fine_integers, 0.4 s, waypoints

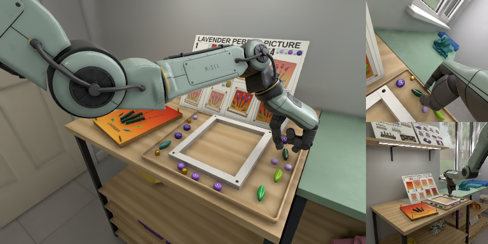R 567 -455 50, 0 0 -100, 2 -100 0, 8, tips 19 36 149, 21 75 150, 8 52 89, -14 48 79. Base. Camera 50 -395 416, 77 37 -52, 40 -91 -6
56712,-45530,5027,-31391,-376,27,831,1949,3635,14855,2075,7538,15036,810,5215,8921,-1356,4849,7941,0,0,0

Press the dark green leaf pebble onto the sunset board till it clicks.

56710,-45542,5029,-31474,-448,25,5314,1892,229,15084,1867,10965,15171,807,5226,8896,-1357,4850,7931,33,0,6
